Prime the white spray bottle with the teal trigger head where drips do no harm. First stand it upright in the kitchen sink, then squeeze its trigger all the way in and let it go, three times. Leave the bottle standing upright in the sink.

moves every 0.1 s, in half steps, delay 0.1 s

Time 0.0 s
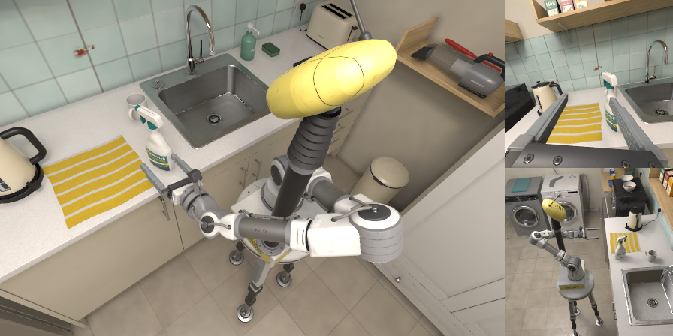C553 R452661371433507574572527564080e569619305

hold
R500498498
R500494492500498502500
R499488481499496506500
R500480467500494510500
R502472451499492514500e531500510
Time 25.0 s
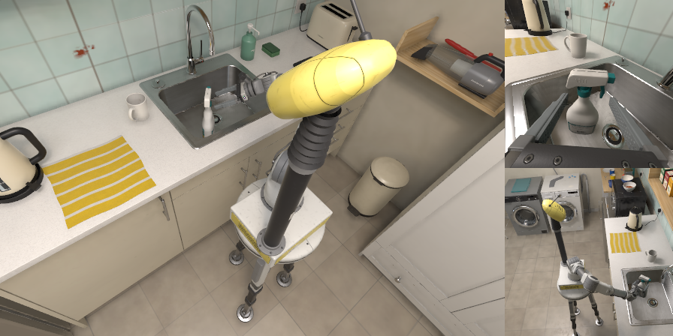C553 R485712501412548497497500600079e583628447

R546454499500500484500
R529468499501498488500
R518482501500500492500
hold
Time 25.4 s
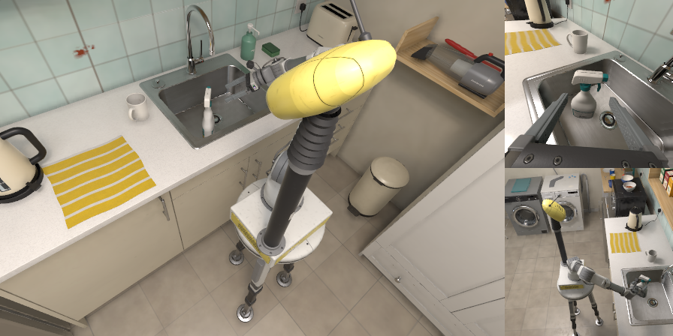C553 R494704501418557498497499600079e580618441

hold
hold
R500500500
hold
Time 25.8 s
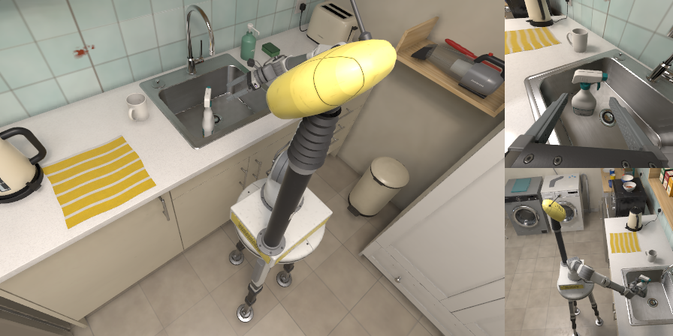C553 R494703501418558498497500600079e580618441

hold
hold
hold
hold
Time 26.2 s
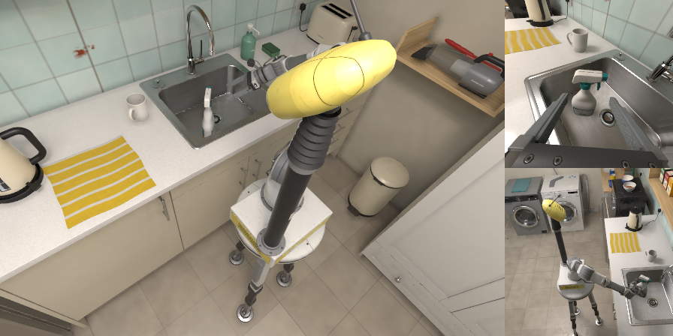C553 R494703501418558498497500600079e580618441

hold
hold
hold
hold
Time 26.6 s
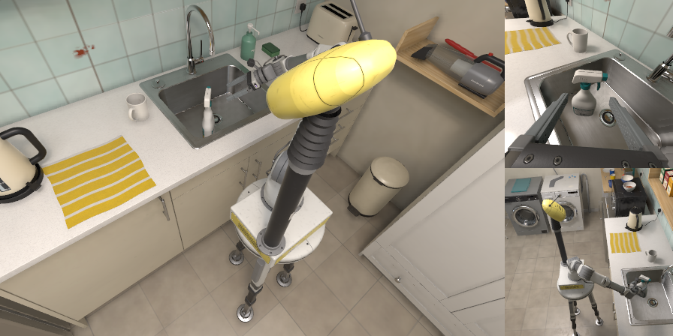C553 R494703501418558498497500600079e580618441

hold
hold
hold
hold
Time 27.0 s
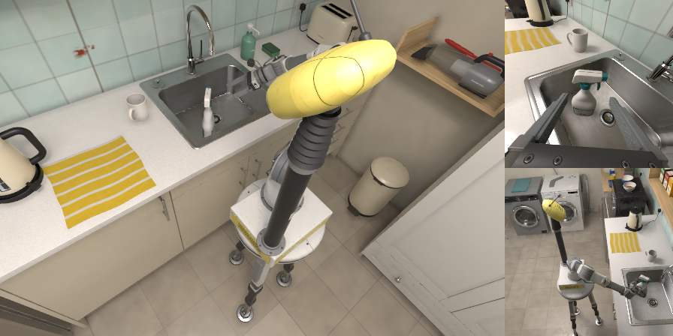C553 R494703501418558498497500600079e580618441

done
